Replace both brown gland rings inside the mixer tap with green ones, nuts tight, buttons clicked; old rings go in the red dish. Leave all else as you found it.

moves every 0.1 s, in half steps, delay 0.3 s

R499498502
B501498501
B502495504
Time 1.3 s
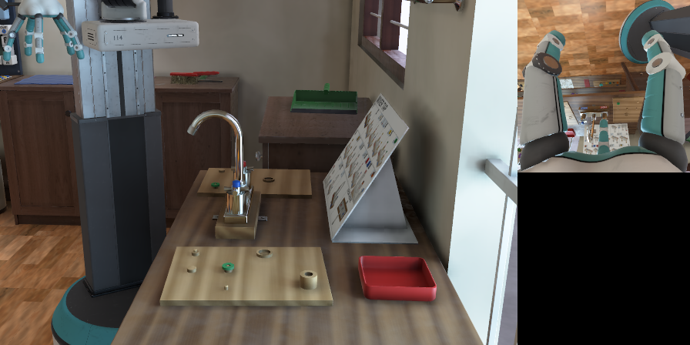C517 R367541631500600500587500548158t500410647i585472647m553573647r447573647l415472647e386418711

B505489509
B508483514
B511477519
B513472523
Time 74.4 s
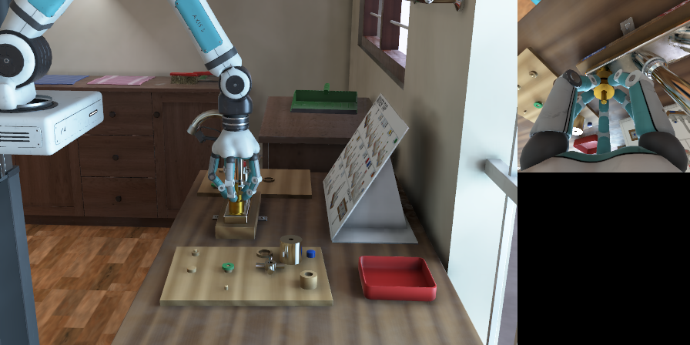C517 R487613577500600500600500509030t500478647i523493647m513519647r487519647l478493647e428467575

R499498497501394498500t500509495i487504493m492487492r509490493l513505493
R499496497500394500500t500510495i485504492m491486491r510489492l514505492
R498496499500394500500t500511494i483505491m490485490r511487491l516506491
R498496499500394500500
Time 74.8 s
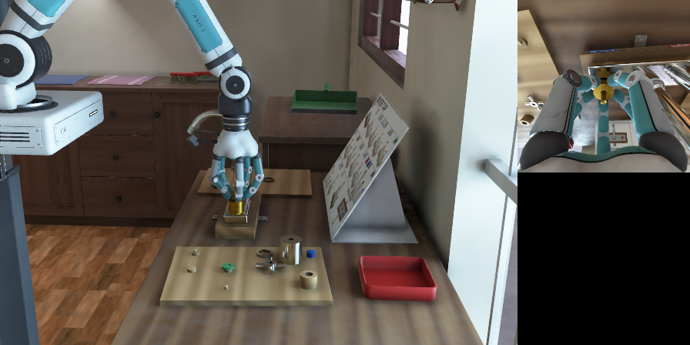C517 R487613577500600500583500556027t500479646i521494646m512518646r486518646l479493646e428467575

R498496499500392500500
R498496499500392500500
R498496499501394498500
R498496499501394498500
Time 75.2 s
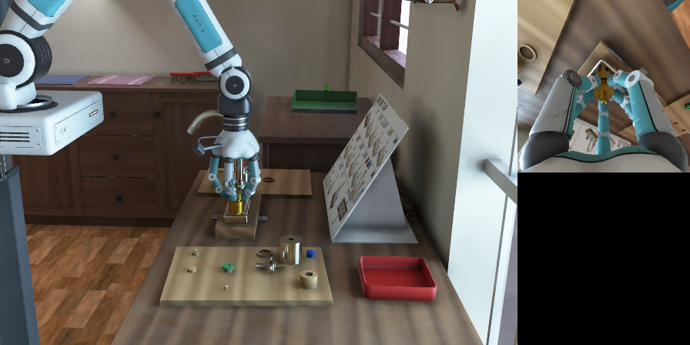C517 R487613577500600500519500598027t500479646i521493646m512517646r487517645l479493646e428468575

R498496499500394500500
R499498497500394500500
R497498497500400500500
R496494499500436500500
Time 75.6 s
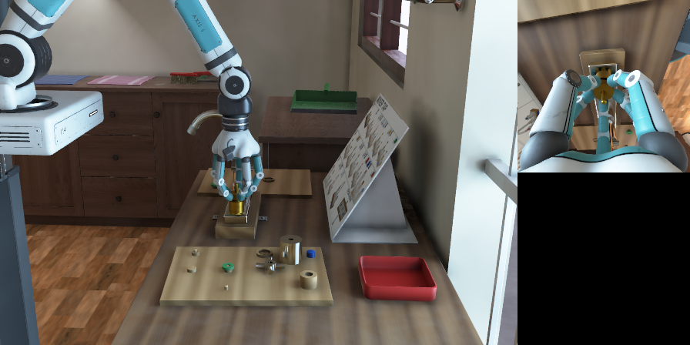C517 R487613577500600500443500582027t500479646i521493646m512517646r487517645l479494646e427467575

R498488499r511488491l516505491
Rt500509496i487505493m492488492r510490493l513504493
Rt500507497i489504495m493490494r508493495l511503495
hold
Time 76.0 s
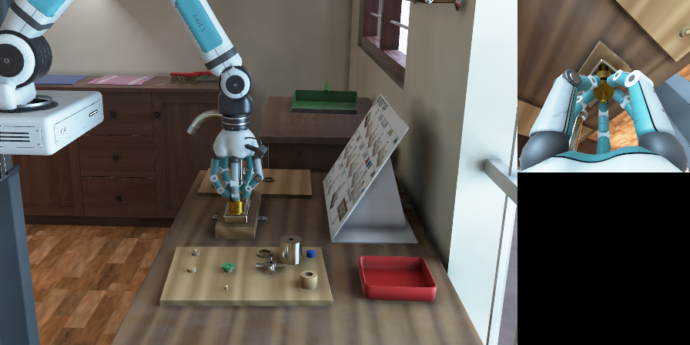C517 R487613577500600500405500530027t500479646i521493646m512517646r487517645l479494646e427467575

Rt500509496i487505494m492488493r509491494l512503494
R497492497t500511495i484506492m490486491r510489493l515504492
R496470499501508498500t500512494i483506491m489486490r511488492l516505491
R498444499501516498500
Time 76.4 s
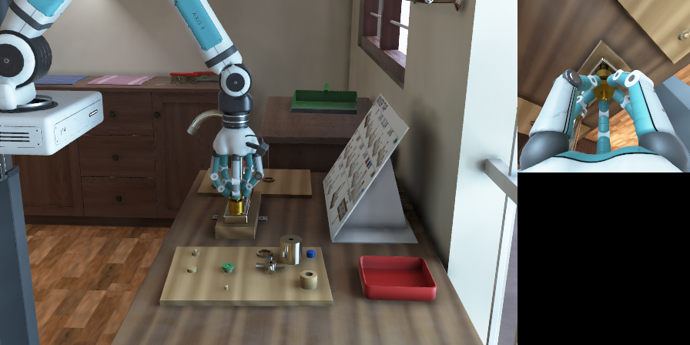C517 R487612577500600500404500529027t500479646i521493646m513517646r487518645l479494646e427467575

R499418497500526500500i484506491
R496412488499534502500
R488444456500538500500
R479486421500538500500
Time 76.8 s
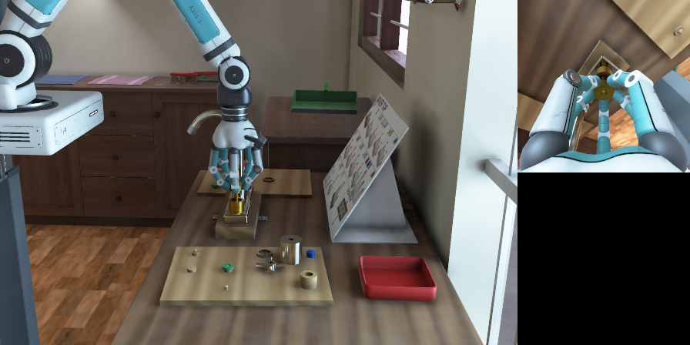C517 R487606577500600500406500535027t500479646i521493646m513517646r487518645l479494646e423464575

R474516402502536501500
R473526402500536500500
R473530406500538500500
R473532406500538500500
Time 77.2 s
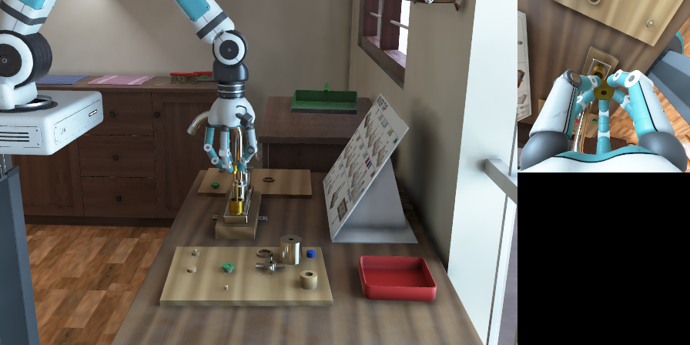C517 R485595568500600500419500558027t500479646i521493646m513517646r487518645l479494646e414459571

R473534406497536501500
R473534406497536501500
R474536409498536499500l516503491
R474538409500538500500
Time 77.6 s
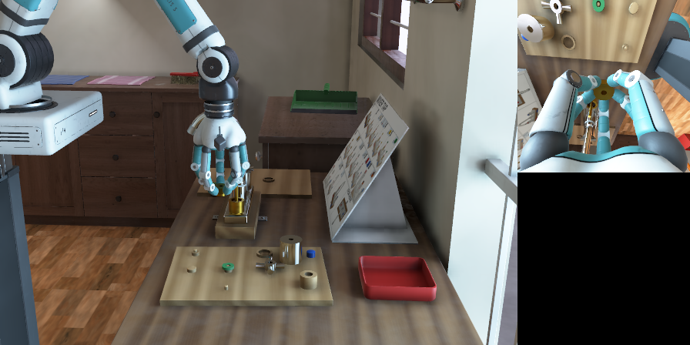C517 R479601548500600501438499578027t500479646i521493646m513517646r487518645l479494646e416460562

R476540411500538500500
R476540411498536499500
R475544413498536499500
R476546416498538499500
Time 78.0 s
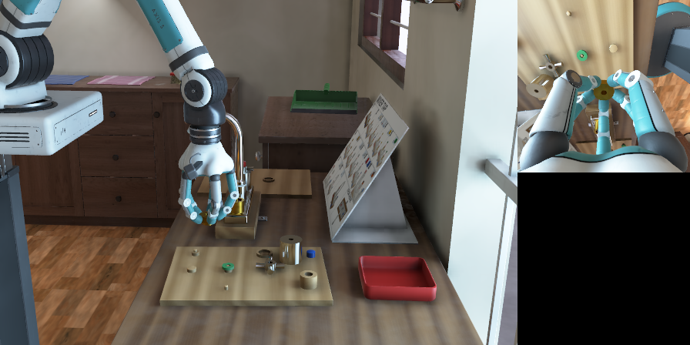C517 R474610528500600501462499592027t500479646i521493646m513517646r487518645l479494645e419464552

R479550431499538502500
R485552451497534501500
R492542474498522499500
R496526492
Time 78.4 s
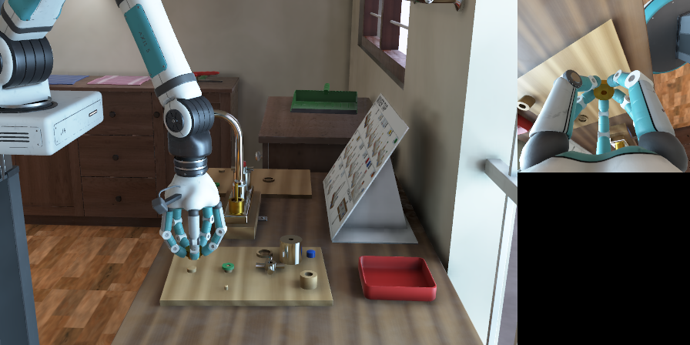C517 R469619509500600501489499599027t500479646i521493646m513517646r487518645l479494645e422471540

R500510500
hold
hold
R497498501
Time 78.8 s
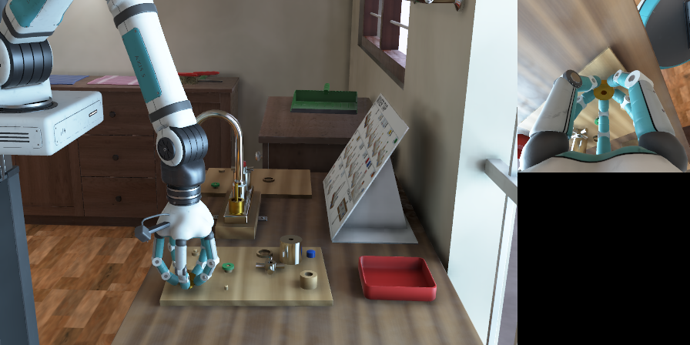C517 R467629502500600501506499600027t500479646i521493646m513517646r487518645l479494645e425478533

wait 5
R499496502
hold
hold
Ri484507491m489486490l516504492
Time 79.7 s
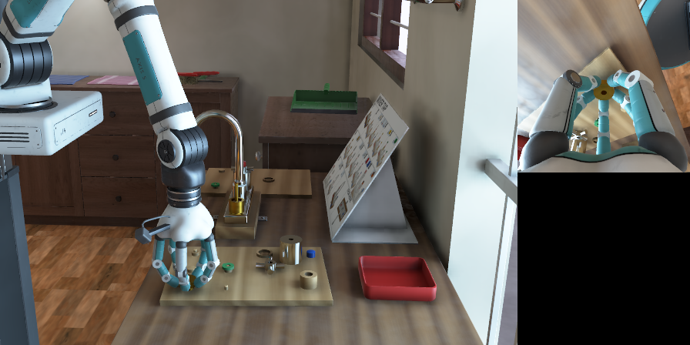C517 R467629502500600500505500600027t500479646i521493646m513517646r487518645l479494645e426479533

hold
Rt500509496i488505494m491489493r509491494l512503494
Rt500503499i496502498m497496498r503497498l504501498
Rt500499500i500499500m501500500r500501500l500500499
Ri500499500l499500500
Rt500499500i501500500m500500499r500501500
Rm500501500l499500500
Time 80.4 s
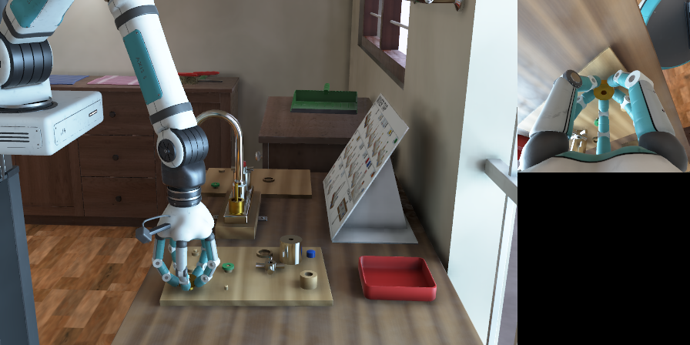C517 R467629503500600500505500600027t500479646i522494646m513518646r487518645l479493646e426478533

R499494502500498500500t500497500i503500500m501502500r498502500l498499500
R499472504t500496499i504499499m502503499r497503499l496498499
R500448513i503499500r498503500l498499500
R508438543t500497500m502502500r499502500l498499500
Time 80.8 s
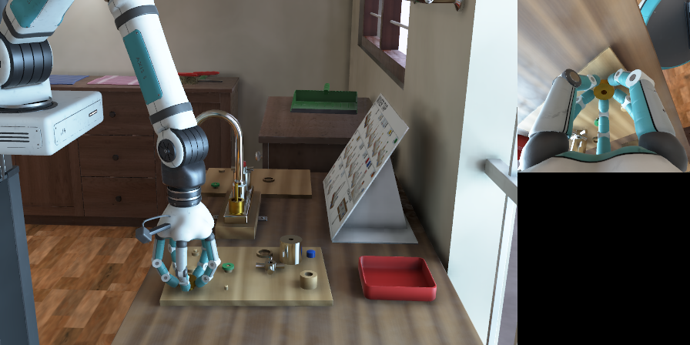C517 R467629503500600500505500600031t500477646i523493647m514519646r486519646l477493646e426478533

R516442575m501502501
R523450593i500499500r499501501l499499501
R524456595i500499500
R524460597
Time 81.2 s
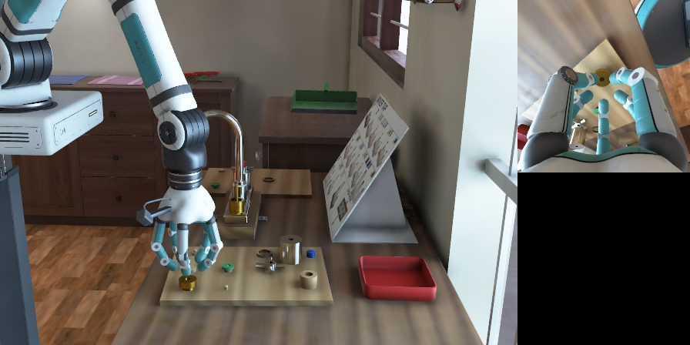C517 R468620506500600500504500600038t500473646i527492646m516521646r484522646l474492646e422472538

R524462597l499500500
R524464597t500499500
R524466597502502501500
R525468600
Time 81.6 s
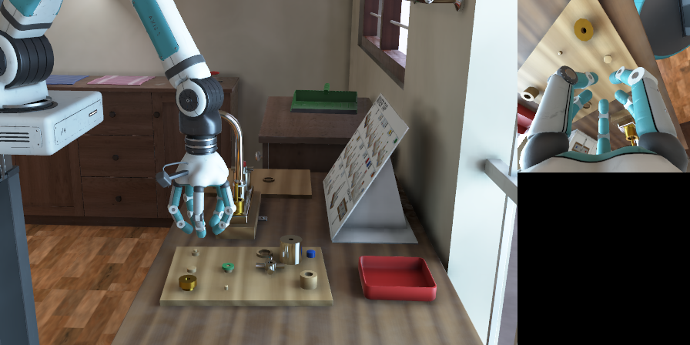C517 R473611527500600500504500600040t500472646i527491647m516523647r483523646l473491647e420465551

R525470600
R525472600
R523476599
R523486599
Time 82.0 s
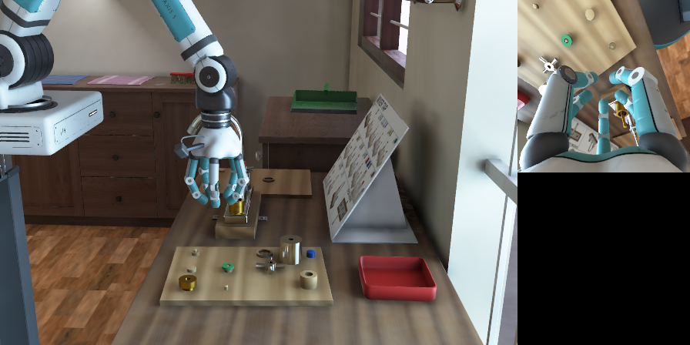C517 R479604548499600500505500600041t500472646i527491647m516523647r483523646l473491646e418461562

R522502590
R515536556
R504562518
R499556497
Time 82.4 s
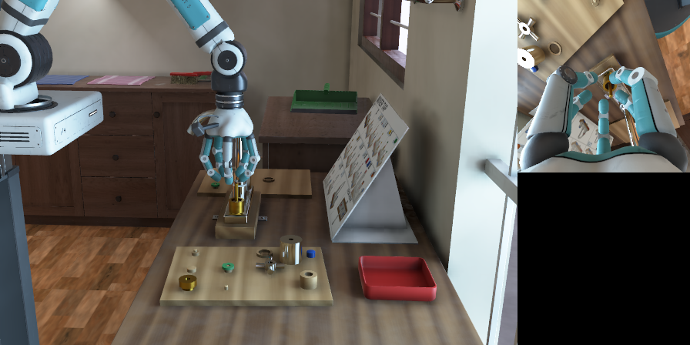C517 R485599570499600500505500600041t500471646i527491647m516523647r483523646l473491646e417460572

R498532495
R497512497
hold
hold
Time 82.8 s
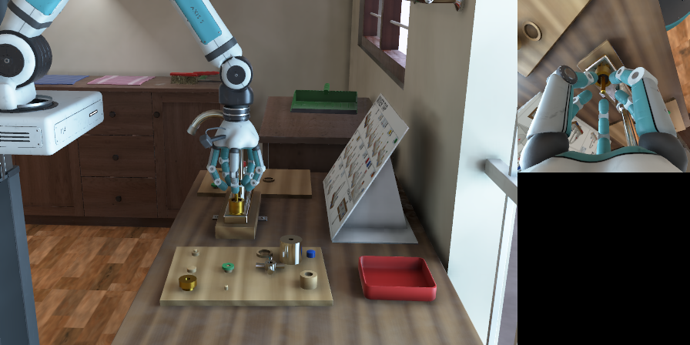C517 R487609577499600500505500600041t500471646i527491647m516523647r483523646l473491646e425466575

hold
hold
hold
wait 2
R497498497
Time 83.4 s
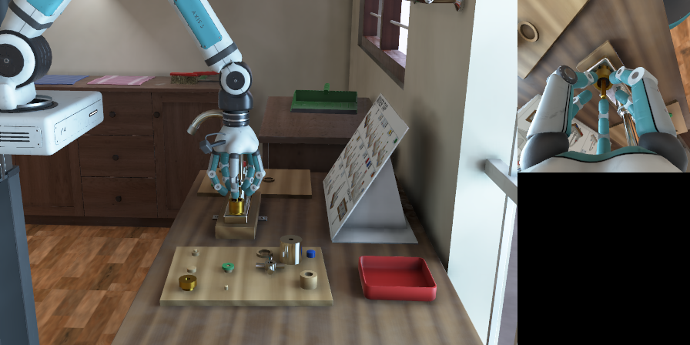C517 R487611577499600500505500600041t500471646i527491647m516523647r483523646l473491646e426466575

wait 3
Rt500503500i497501500m498497500r502497500l503501500
Rt500504500i495502500m497496500r503496500l504501500
Rl504501500
Rt500504500i495502500m497496500r503496500l504501500
Rt500504500i495502500m497496500r503496500l504501500
Rt500504500i495502500m497496500r503496500l504501500
Rt500504500i495502500m497496500r503496500l504502500
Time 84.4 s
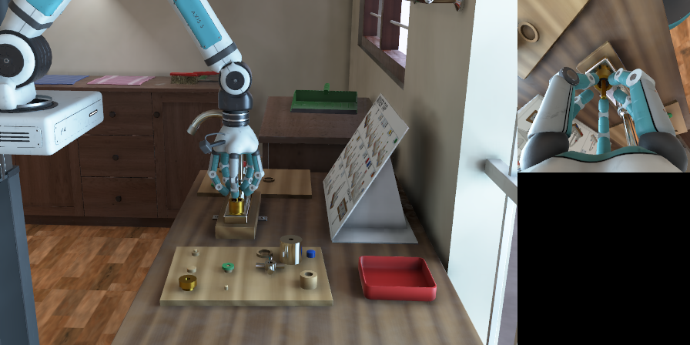C517 R487611577499600500505500600033t500475646i523492647m514520647r486520647l476492646e426466575

Rt500504500i495502500m497496500r503496500l505502500
Rt500504500i495501500m497496500r503496500l505502500
Rt500504501i494501500m497495500r503496500l505501500
Rt500504501i494502500m497495500r503495500l505501500
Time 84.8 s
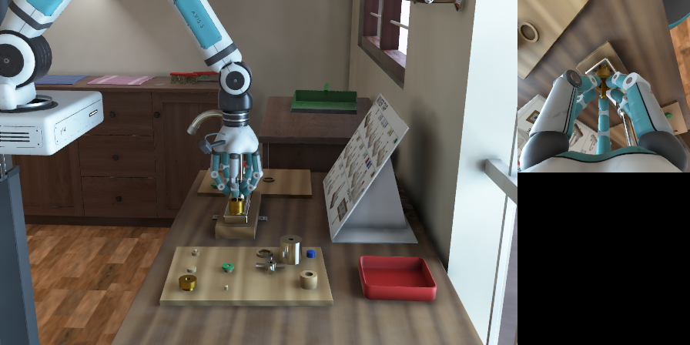C517 R487611577499600500505500600024t500479646i518494647m511516647r489516647l480493647e426466575

Rt500505500i494502500m497495500r503495500l505502500
Rt500506500i494502500m496495500r503495500l505502500
Rt500506499i492503501m496494500r504495499l505502499
Rt500506500m495493501r505494502l506502500
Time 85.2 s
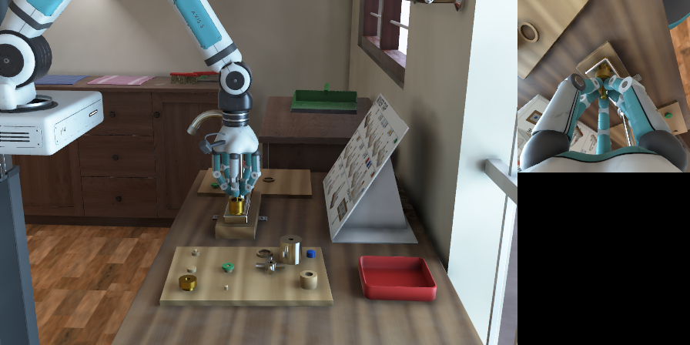C517 R487611577499600500505500600013t500484647i512496647m508511647r492512647l485495647e426466575

Rt500507499i497501497m497496500r501499499l503501499
R499500497t500504498i491502495m495493495r504494495l505502497
Rt500506495i487504491m493489490r507489489l509503493
R499490497i487504493
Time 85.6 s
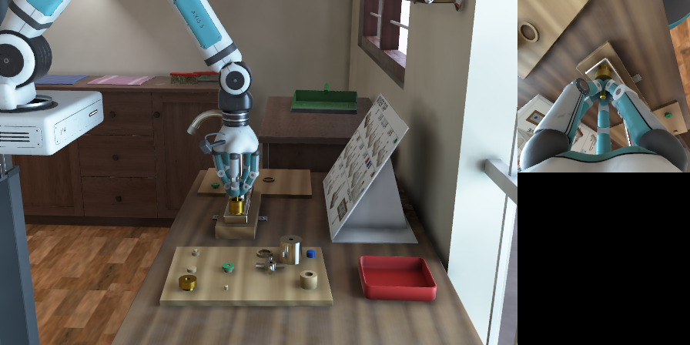C517 R487611577500600500505500600005t500489648i509497651m505508650r494508649l489496648e426466575

R498474499i489504494r507490493l509503495
R499448496m494490493r507491494l508503496
R499420489
R507426462
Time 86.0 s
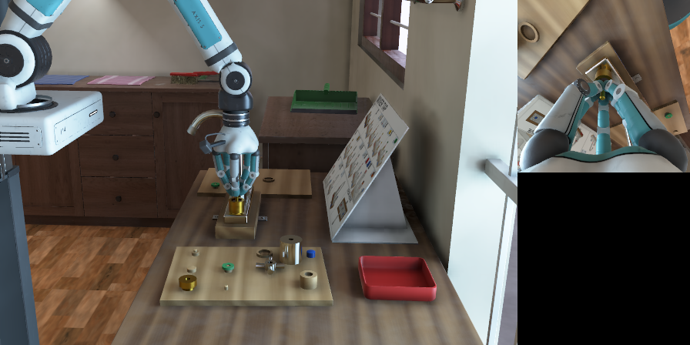C517 R487610577499600500505500600003t500490647i508497649m504507649r494508648l489496647e426466574

R516464423
R523498396
R526514388
R523520390
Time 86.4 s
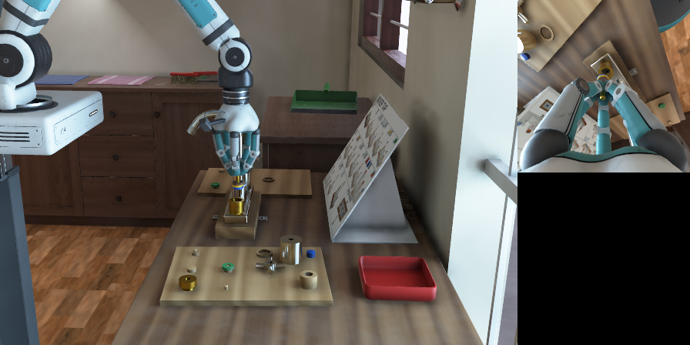C517 R488597573500600500505500600003t500490647i508497649m504507648r494508648l489496647e417460573

R523522391
R523524391
R523526391499500497500
R523528391
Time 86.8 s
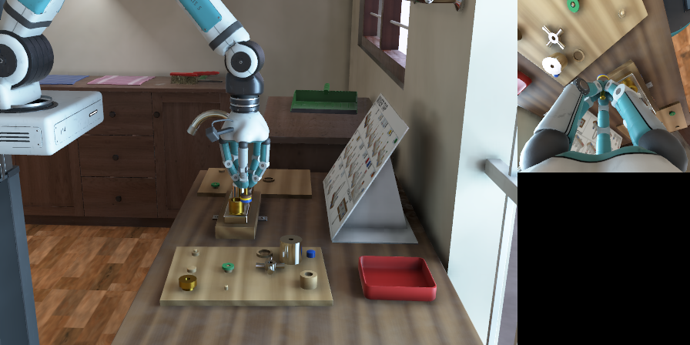C517 R493599551499600501505499600003t500489647i508497649m504507648r494508648l489496647e422464563

R524530394i490505494r507490493
R523534396
R523536396
R519544407
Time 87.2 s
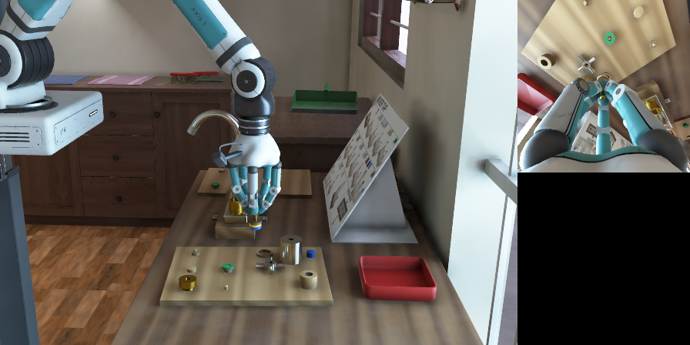C517 R498605527500600501505499600003t500490647i508497649m504507648r494508648l489496647e429472552

R515552427
R509552455
R503538480t500505497i490506494l508504495
R499520497
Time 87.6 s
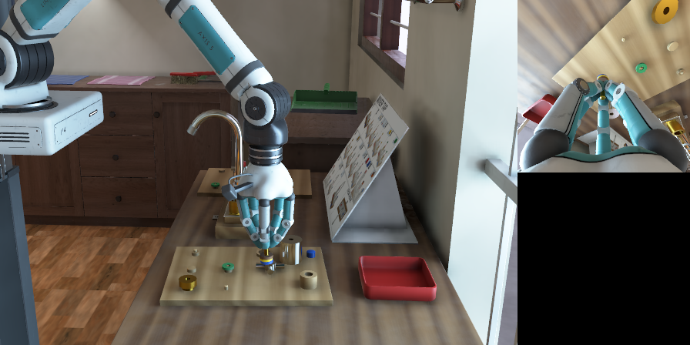C517 R503613506500600501505499600003t500490647i508497649m504507648r494508648l489496647e435483540

R497506501
hold
hold
hold
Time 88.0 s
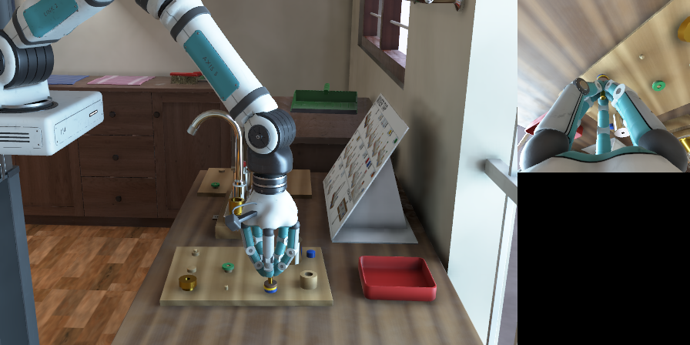C517 R505622499500600501505499600003t500490647i508498649m504507648r494508648l490497647e438491536

hold
hold
hold
R499498504
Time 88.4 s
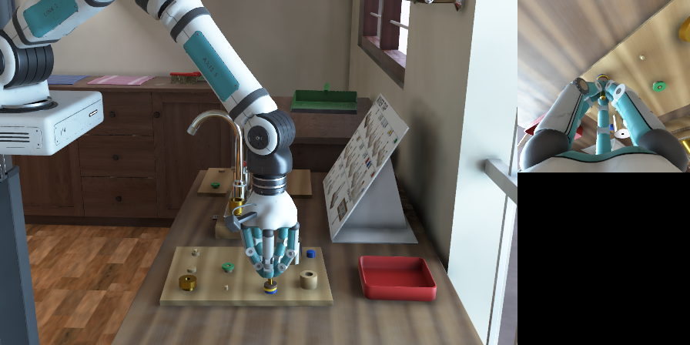C517 R505622499500600500505499600003t500490646i508498649m504507648r494508648l490497647e438491536

hold
Rt500504498i491505495m493490493r507489492
hold
hold
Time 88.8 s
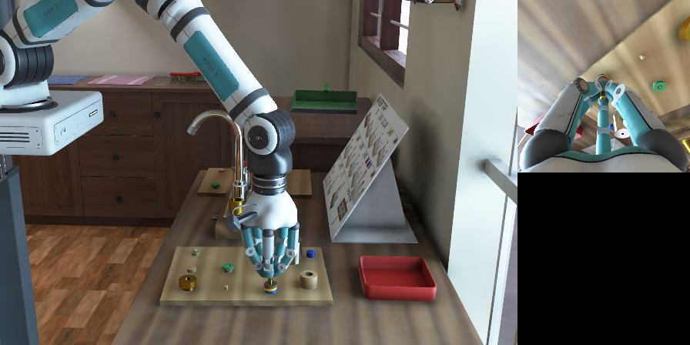C517 R505622500500600500505500600003t500489646i508498649m504507648r494508648l490497647e438491536

Rt500502499i495503498m496495497r504495497l504502498
Rt500501500i499500500m500501500r500500501l500501500
Rt500499500i501500499r500501500l499500500
Ri501500498m501501499r500500499
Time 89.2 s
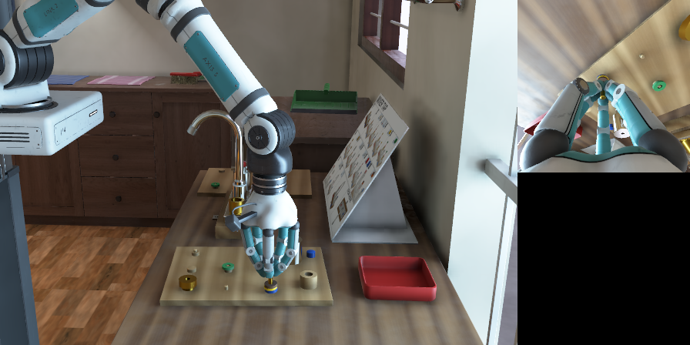C517 R505622500500600500505500600003t500489647i508497649m504507648r494507647l490496647e438491536

Rt500499499i502499498r500500499l499500499
R497500501t500499499m501501499r499501499
R500512500t500495499i505498499m503504499r497504499l495498499
R502526501t500492500i510497499m506508499r495507499l492497500
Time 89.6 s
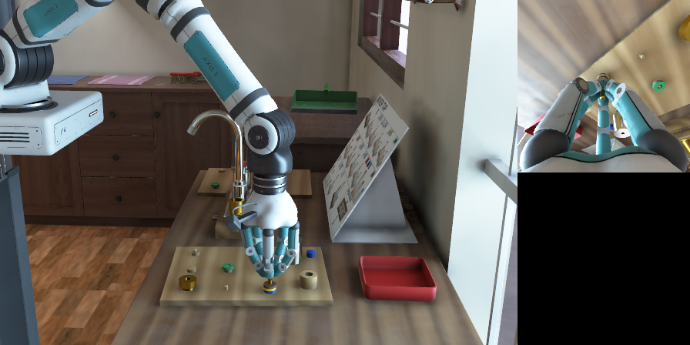C517 R505622500500600500505500600006t500488647i509497649m505509648r493509648l488496647e438491536

R502534501t500490500i511496499m507509499r494508499l490497500
R502532501t500489501i512496500m508510500r494509500l489497501
R502524501t500490500i510496500m507509500r494509500l490497500
R502516501t500494500l494498500
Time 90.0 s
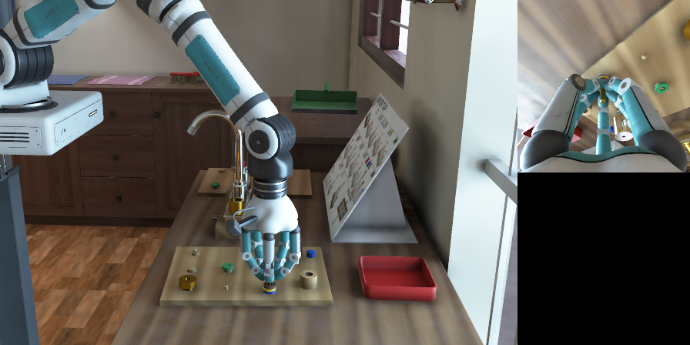C517 R505625500500600501505499600014t500484646i513496647m507512647r491512647l485495646e440493536

R499508502i504499500m503503500
R497504501
hold
Rt500499501i503499501m501501501
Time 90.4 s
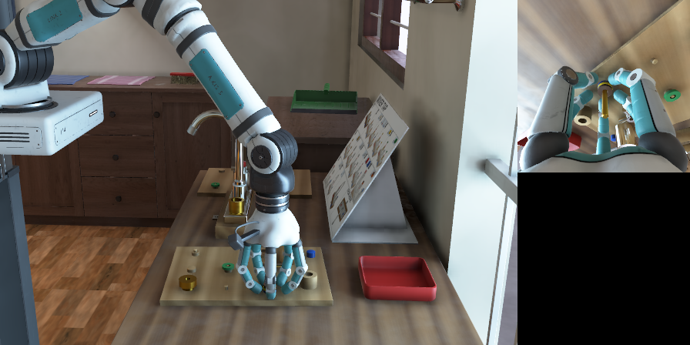C517 R506631500500600501505499600038t500472646i525492646m515522646r484521646l473492646e441497535

Rl500500501
Ri504499501r499502501
Rm502501501
Rr500501500
Rt500501500i500500501m500499500r501499500l501500500
R497498501t500505500i496501500m497496500r503496500l505501500
R496492501
R497492501t500505500i495502500m497496500r503496500l505502500
Rt500505500i495502500m497496500r503496500l505502500
R497496501t500505500i496502500m497496500r503496500l505502500
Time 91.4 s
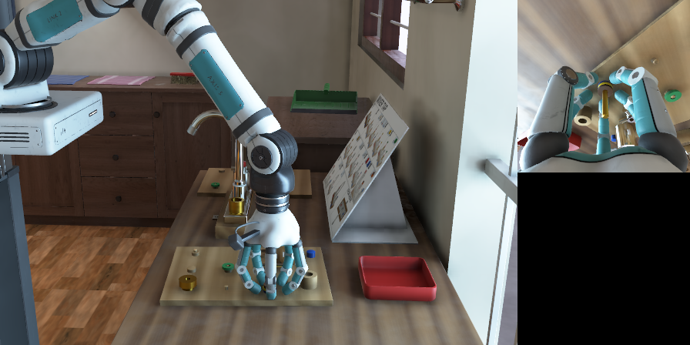C517 R506631500500600500505500600038t500473647i526491647m516522647r484522647l474492647e442497535

R498496499500498500500t500505500i495502500m497496500r503496500l505502500
R498498499t500505500i495502500m497496500r503495500l505502500
Rt500503500i495501500m497496500r503495500l505502500
Rt500499500i499500500m500500499r503495500l505502500
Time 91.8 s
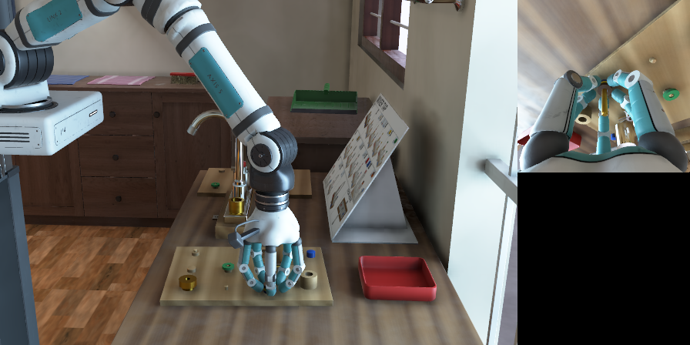C517 R506630500500600500505500600026t500480647i521493647m512517647r488517647l480494647e441496535

R497494501r500500499
R497472501499500497500t500506498i494502497m496494497r504495497l505502497
R497444501498500495500t500509496i489504494m493491495r506492494l508503494
R500416500497500490500t500507497i491503495m494492496r505493496l507502495
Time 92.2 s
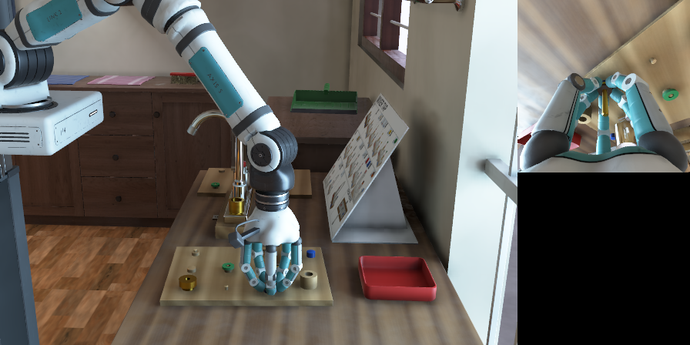C517 R506630500500600500505500600020t500482647i518494648m511515648r490514648l485495648e441496535

R506408502498500489500i491503496
R537430510496500486500m495492496l506502497
R574464519496500488500
R597492525496500488500
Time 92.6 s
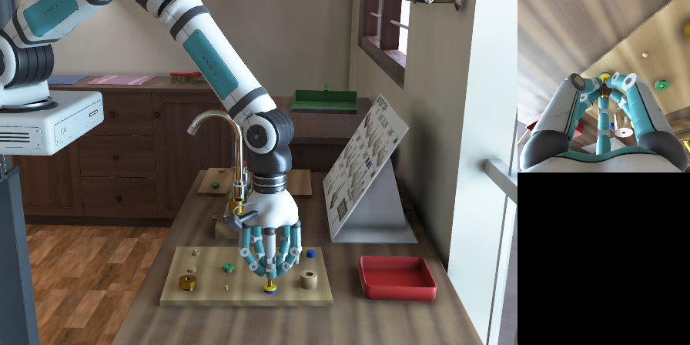C517 R506620500504600499505501600018t500483647i518494647m510515647r490513647l486496646e437488537

R600504524496502486500
R597508525496502486500t500506497i491503495m495491495r506494495
R597508525496500486500t500507497i490503495m494490494r507493495l507503496
R598512523496500486500i489504494r507492494l508503495
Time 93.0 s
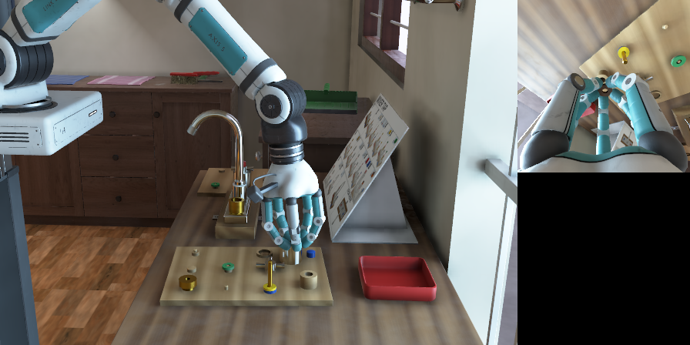C517 R520610503513599496505504600019t500483647i518494647m510515647r490513647l486496646e438487541

R598514523496500486500m493490494r507492495
R596514522496500486500t500508496l508502496
R591514523496500486500
R574512519496500488500
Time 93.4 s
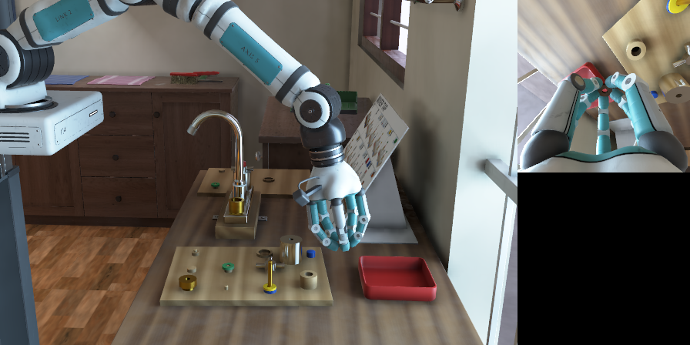C517 R542612508522597493506506600018t500483647i518494647m510515647r490513646l486496646e446498544

R552510514497502490500
R528504505
hold
hold
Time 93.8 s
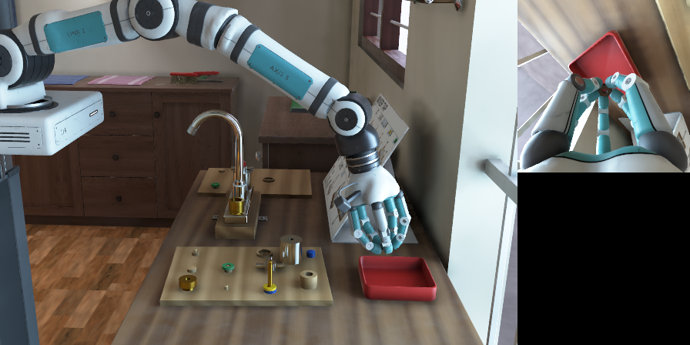C517 R561616512530595490506508599018t500483647i517494647m510515647r490513647l486496646e454514547

R496496499501498498500
hold
Rm493489493r507493495l507503496
R497500501
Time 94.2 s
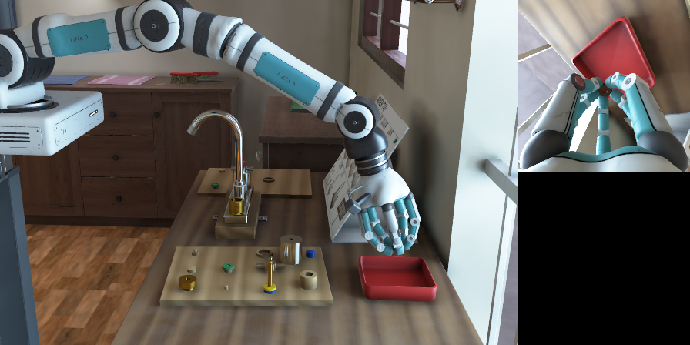C517 R565617513532594490508508599018t500483647i517494647m510515647r490513647l486496646e455518547

hold
hold
hold
R510518501
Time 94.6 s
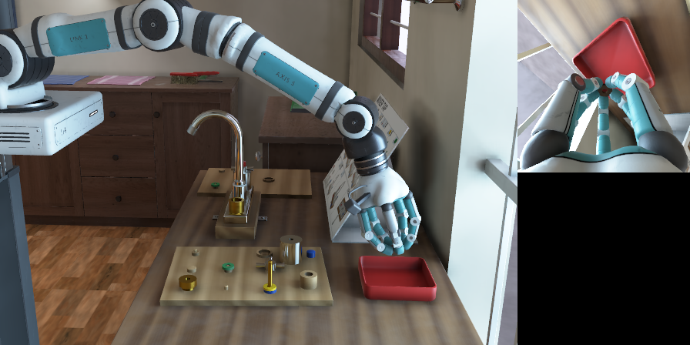C517 R565617513533594490507508599018t500483647i517494647m510515647r490513647l486496646e455517547

R522540503
R521558505
R516556503
R506544500498502499500
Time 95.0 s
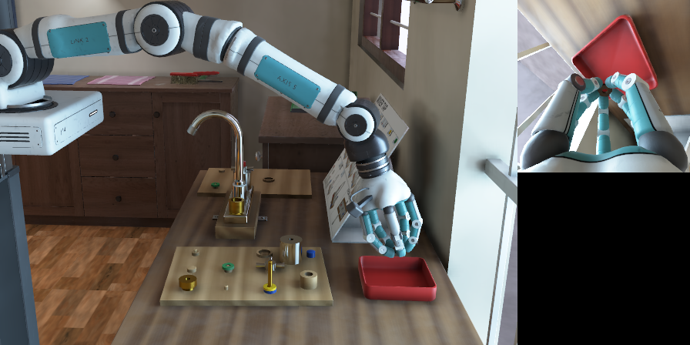C517 R567619513533594490507508599018t500483647i517494647m510515647r490513647l486496646e455520547

R500528500
R498512499
hold
hold
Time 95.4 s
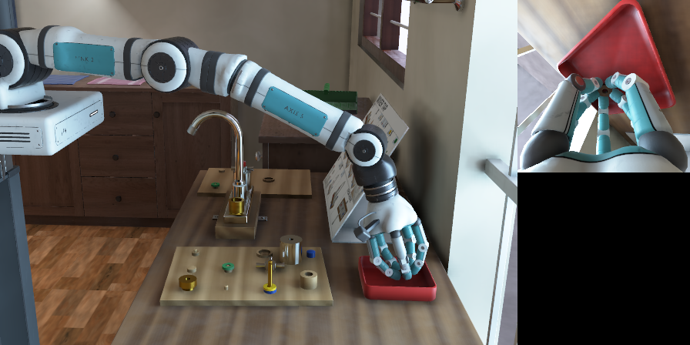C517 R570630514532594489507509599018t500483647i517494647m510515647r490513647l486496646e457537548

R496498501
hold
hold
Rt499506497i493503496m495491495r506495496l505502497
